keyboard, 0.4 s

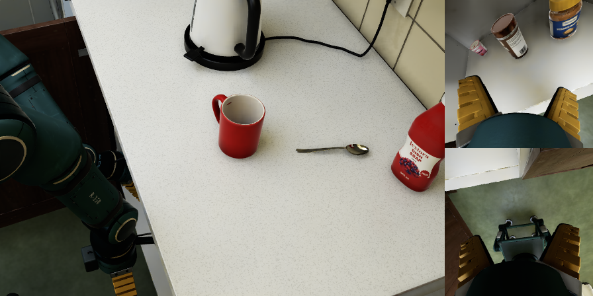R -127 912 461, 0 100 0, 37 0 -93, 87. L -98 1023 791, 78 54 30, -4 53 -85, 87. Camera 1143, 5 76 65, 100 -7 0

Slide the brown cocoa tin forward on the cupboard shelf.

L> d59 r2 w10 k18 q10 l26
